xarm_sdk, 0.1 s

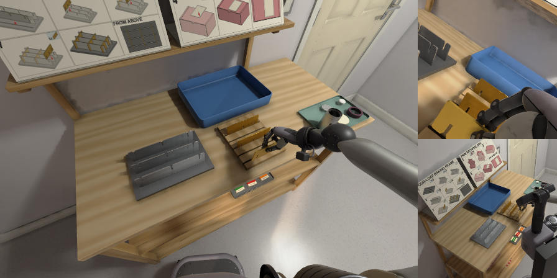R 446 -221 96, -3 36 -93, 91 39 13, 0, tips 13 35 104, 21 46 105, 6 46 105, -8 34 49. Base. Head -4 53. Camera 125 -7 587, 60 -4 -80, -7 -100 0
arm.set_servo_cartesian([446.2, -221.1, 96.4, 172.3, -19.9, 116.0])
arm.set_gripper_position(0)
arm.move_thumb(13.3, 35.1, 104.2)
arm.move_index(20.9, 45.6, 105.2)
arm.move_middle(6.3, 45.6, 104.9)
arm.move_ring(-8.2, 33.8, 49.2)
base.move(0.0, 0.0, 0.0)
head.move(-3.8, 52.7)

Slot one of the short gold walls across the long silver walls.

arm.set_servo_cartesian([407.9, -223.8, 127.8, 172.5, -19.5, 117.4])
arm.set_gripper_position(3)
arm.move_thumb(14.9, 51.6, 97.3)
arm.move_index(18.3, 36.8, 101.6)
arm.move_middle(5.0, 37.4, 100.8)
arm.move_ring(-8.2, 34.8, 47.2)
base.move(0.1, 0.0, 0.0)
